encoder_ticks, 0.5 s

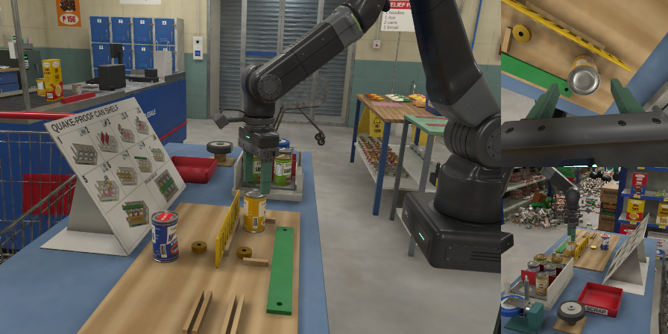R joints -15 40 88 0 52 -16, 553 64 123, 0 0 -100, 52 -85 0, 75. Torso joints 503. Base. Camera 487 913 419, 9 -95 -29, -99 -11 4
1878,2502,3047,2046,2643,1861,75,503,0,0,2048

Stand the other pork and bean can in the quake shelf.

1877,2560,3062,2046,2570,1868,35,503,0,0,2048
